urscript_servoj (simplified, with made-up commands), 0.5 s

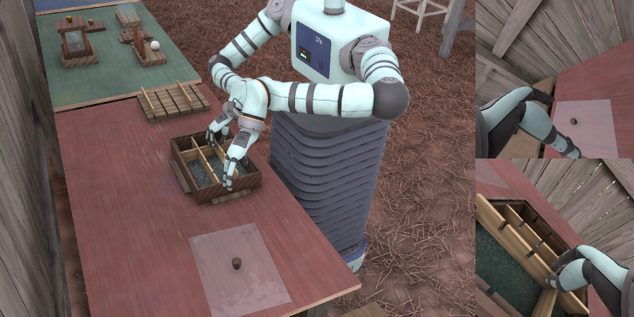R joints 50 25 -63 113 55 -123 125, 429 -16 62, 4 1 -100, 100 -8 4, 0, tips 13 35 104, 17 47 105, 0 47 105. L joints 85 77 -77 108 90 -97 119, 535 326 232, 0 0 -100, -81 -58 0, 81, tips 13 10 103, 18 -89 104, 3 -90 105. Torso joints 281. Base. Camera 912 1065 922, -36 -70 -61, -89 46 0
right: servoj([0.8726, 0.4278, -1.0946, 1.9659, 0.9592, -2.1395, 2.1795])
right: rq_move(255)
right: set_thumb([0.013, 0.035, 0.104])
right: set_index([0.017, 0.047, 0.105])
right: set_middle([0.000, 0.047, 0.105])
left: servoj([1.4846, 1.3474, -1.3454, 1.8897, 1.5714, -1.6950, 2.0841])
left: rq_move(0)
left: set_thumb([0.013, 0.010, 0.103])
left: set_index([0.018, -0.089, 0.104])
left: set_middle([0.003, -0.090, 0.105])
set_torso([0.281])
set_base([0.000, 0.000, 0.0000])

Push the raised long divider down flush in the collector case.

right: servoj([0.8706, 0.4270, -1.0970, 1.9663, 0.9571, -2.1391, 2.1777])
right: set_thumb([0.019, 0.071, 0.079])
right: set_index([0.016, 0.021, 0.090])
right: set_middle([0.005, 0.033, 0.097])
left: servoj([1.4839, 1.3487, -1.3452, 1.8904, 1.5710, -1.6938, 2.0833])
set_base([0.000, 0.000, -0.0001])
